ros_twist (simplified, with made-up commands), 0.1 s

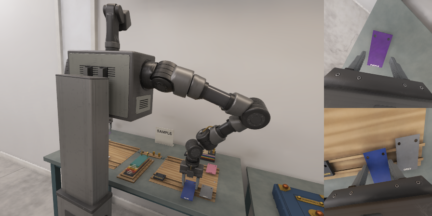R 204 -382 883, 9 1 -100, 10 -99 0, 57. L 541 497 895, 0 0 -100, 42 -91 0, 68. Base. Camera -576 -549 1437, 89 41 -21, 43 -90 7

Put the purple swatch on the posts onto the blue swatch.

right_twist: {linear: {x: 0.022, y: 0.026, z: 0.077}, angular: {x: -0.01, y: 0.23, z: 0.00}}
right_gripper: {position: 0.047}
left_twist: {linear: {x: 0.000, y: 0.000, z: 0.000}, angular: {x: 0.00, y: 0.00, z: 0.00}}
left_gripper: {position: 0.068}
cmd_vel: {linear: {x: 0.000, y: 0.000}, angular: {z: 0.00}}
